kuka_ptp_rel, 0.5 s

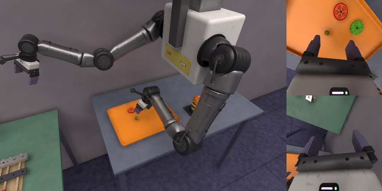R joints 63 0 10 54 -11 -90 136, 768 -290 389, 45 -8 -89, 51 -80 33, 94. L joints 19 10 -84 113 10 -81 -154, 222 -117 105, 21 -37 -91, -88 -47 -1, 73. Torso joints 557. Base. Camera 525 584 846, -32 -70 -64, -91 41 0

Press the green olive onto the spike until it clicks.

R: PTP_REL {A1 0.03, A2 0.01, A3 0.00, A4 -0.09, A5 0.00, A6 0.07, A7 0.01}
L: PTP_REL {A1 4.16, A2 -0.70, A3 -1.65, A4 -9.05, A5 3.45, A6 8.36, A7 1.38}
